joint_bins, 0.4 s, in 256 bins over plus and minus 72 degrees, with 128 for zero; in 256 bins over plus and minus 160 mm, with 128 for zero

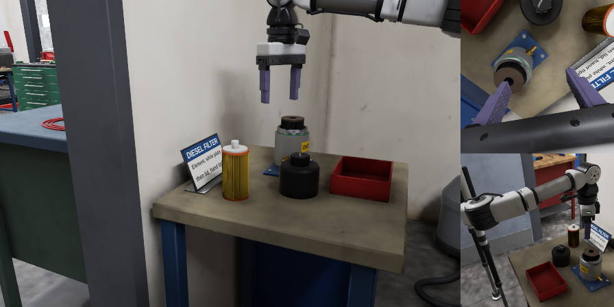R joints -14 98 -85 67 -84 98 -150, 665 466 197, -1 0 -100, -78 63 1, 79. Torso joints 656. Base. Camera -194 339 324, 92 27 -30, 28 -96 -1

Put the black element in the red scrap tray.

131 124 125 119 124 124 116 184 128 128 128 128
